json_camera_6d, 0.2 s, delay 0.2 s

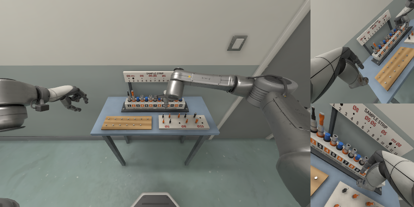R 68 8 705, -2 70 71, 0 -71 70, 11, tips 15 31 134, 16 70 136, 7 47 80, -11 43 71. L -361 8 518, 7 57 82, -33 79 -53, 18, tips 15 -27 134, 17 -75 136, 7 -47 80, -11 -44 71. Base. Head 0 43. Camera 594, 0 -72 -69
{"right": {"position": [0.068, 0.008, 0.705], "rotation": [-1.000, -0.013, -0.019, -0.005, -0.712, 0.702], "gripper": 0.011, "thumb": [0.015, 0.031, 0.134], "index": [0.016, 0.070, 0.136], "middle": [0.007, 0.047, 0.080], "ring": [-0.011, 0.043, 0.071]}, "left": {"position": [-0.361, 0.008, 0.518], "rotation": [0.943, 0.231, -0.239, -0.326, 0.786, -0.526], "gripper": 0.018, "thumb": [0.015, -0.027, 0.134], "index": [0.017, -0.075, 0.136], "middle": [0.007, -0.047, 0.080], "ring": [-0.011, -0.044, 0.071]}, "base": [0.000, 0.000, 0.000], "head": [0.000, 0.758]}

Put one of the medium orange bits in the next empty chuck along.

{"right": {"position": [0.148, 0.039, 0.692], "rotation": [-1.000, -0.001, -0.009, -0.006, -0.704, 0.710], "gripper": 0.008, "thumb": [0.016, 0.033, 0.134], "index": [0.017, 0.067, 0.135], "middle": [0.007, 0.047, 0.081], "ring": [-0.011, 0.043, 0.072]}, "left": {"position": [-0.360, 0.008, 0.518], "rotation": [0.943, 0.232, -0.238, -0.326, 0.786, -0.526], "gripper": 0.018, "thumb": [0.015, -0.027, 0.134], "index": [0.017, -0.074, 0.136], "middle": [0.007, -0.047, 0.080], "ring": [-0.011, -0.044, 0.071]}, "base": [0.000, 0.000, 0.000], "head": [-0.001, 0.756]}
